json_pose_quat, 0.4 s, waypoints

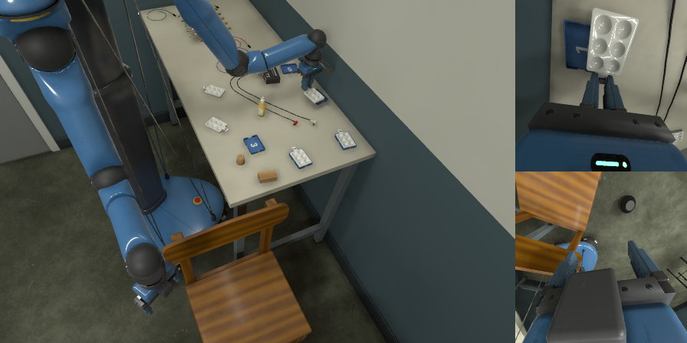R 495 -404 59, 0 0 -100, 0 -100 0, 94. L 381 599 54, 0 0 -100, -38 -92 0, 14. Base. Camera 825 -522 1000, -30 52 -80, 83 56 6
{"right": {"position": [0.495, -0.404, 0.059], "rotation": [0.000, 1.000, 0.000, 0.000], "gripper": 0.094}, "left": {"position": [0.381, 0.599, 0.054], "rotation": [0.001, 0.981, -0.194, -0.001], "gripper": 0.014}, "base": [0.000, 0.000, 0.000]}

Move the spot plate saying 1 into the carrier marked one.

{"right": {"position": [0.494, -0.404, 0.059]}, "left": {"position": [0.380, 0.614, 0.052], "rotation": [0.001, 0.981, -0.194, 0.000], "gripper": 0.000}}
